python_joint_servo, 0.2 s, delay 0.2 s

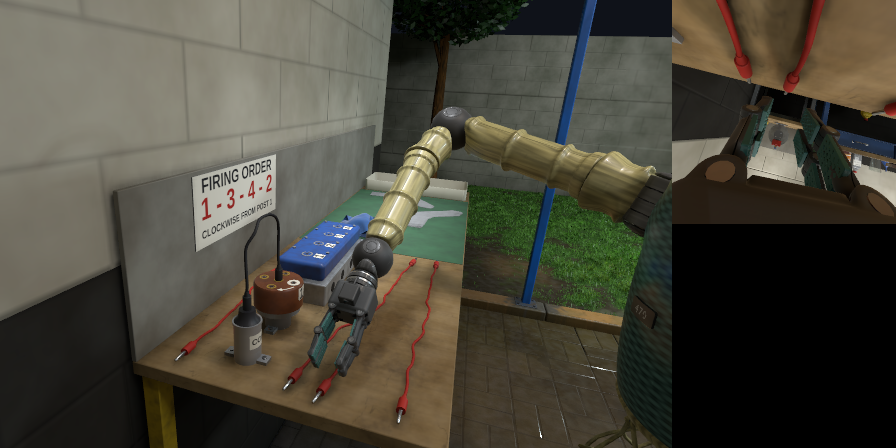R joints 108 41 49 117 -5 -3 93, 686 21 68, 23 82 -52, -96 27 0, 40. Torso joints 586. Camera 597 643 520, 14 -94 -31, -99 -16 5
arm.servo_j([1.890, 0.722, 0.859, 2.046, -0.091, -0.054, 1.628])
arm.gripper.move(0.040)
torso.move(0.586)

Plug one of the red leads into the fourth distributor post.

arm.servo_j([1.864, 0.727, 0.872, 2.037, -0.098, -0.055, 1.616])
arm.gripper.move(0.033)
